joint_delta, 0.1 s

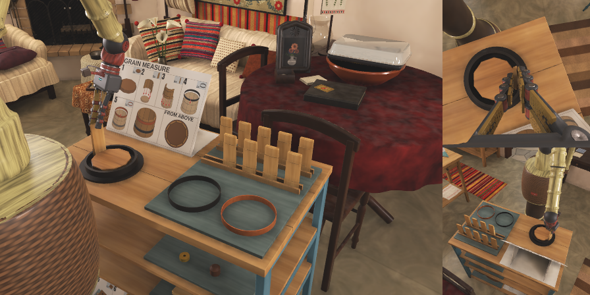R joints -21 44 25 77 18 54 24, 529 269 141, -38 12 -92, 28 96 1, 9. Torso joints 406. Base. Camera -274 -741 766, 72 46 -51, 53 -85 -1

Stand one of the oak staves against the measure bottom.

R499507502496500496500491 B500500500
